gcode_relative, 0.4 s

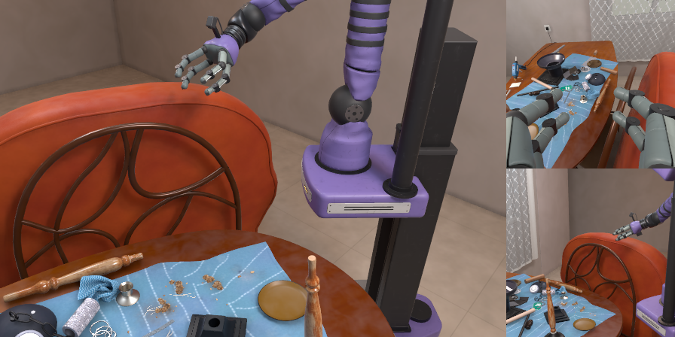R 466 105 407, 55 71 -44, 77 -63 -5, 67, tips 18 -44 147, 18 39 147, -18 39 147, -18 -39 147. Camera 356 1116 769, -3 -86 -51, -100 3 1

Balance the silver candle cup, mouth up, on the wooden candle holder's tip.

G91 G1 X29.9 Y72.8 Z-49.3 A-4.8 B4.1 C-1.5 S49.0
M100 (thumb) 0.0 3.1 0.0
M100 (index) 0.0 -1.1 0.0
M100 (middle) 0.0 -1.1 0.0
M100 (ring) 0.0 1.1 0.0
